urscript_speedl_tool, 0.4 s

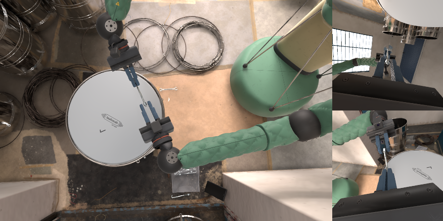R -108 787 226, 35 53 -77, -91 0 -42, 2. L -67 782 138, -41 16 90, -91 -6 -41, 18. Camera 1534, 1 99 15, 100 -1 0

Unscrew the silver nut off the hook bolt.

speedl(in_tool([0.000, 0.000, 0.000, 0.00, 0.00, 0.00]), a=5) # right
rq_move(255) # right
speedl(in_tool([-0.001, 0.001, 0.000, 0.00, 0.00, 2.09]), a=5) # left
rq_move(212) # left
